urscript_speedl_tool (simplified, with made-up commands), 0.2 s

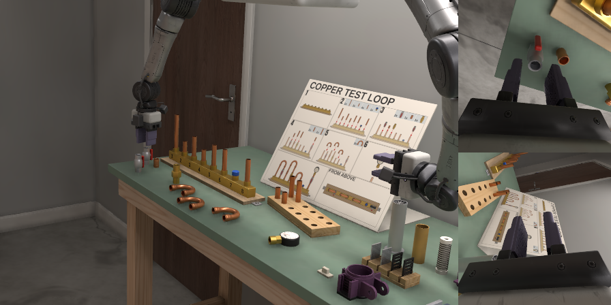R 354 353 1257, -57 1 82, 0 -100 1, 27. L -261 503 1972, 0 100 0, 77 0 -64, 36. Base. Camera 586, 1 26 97, 100 -5 0

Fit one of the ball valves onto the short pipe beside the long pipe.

right: speedl(in_tool([0.000, 0.000, 0.000, 0.00, 0.00, 0.00]), a=5)
right: rq_move(183)
left: speedl(in_tool([0.002, -0.001, 0.081, 0.00, 0.00, -0.05]), a=5)
left: rq_move(158)
set_base([0.000, 0.000, 0.00])
